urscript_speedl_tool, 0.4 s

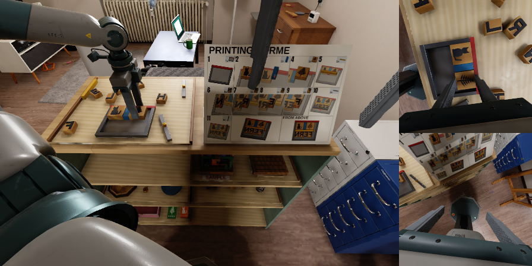R 138 137 195, 0 100 0, 83 0 -56, 128. L -230 432 519, 1 100 0, 1 0 100, 55. Base. Camera 470, 0 73 68, 100 0 0

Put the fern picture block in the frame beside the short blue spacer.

speedl(in_tool([0.000, 0.000, 0.000, 0.00, 0.00, 0.00]), a=5) # right
rq_move(0) # right
speedl(in_tool([0.002, 0.000, 0.001, -0.01, -0.01, 0.00]), a=5) # left
rq_move(115) # left
set_base([0.000, 0.000, 0.000])
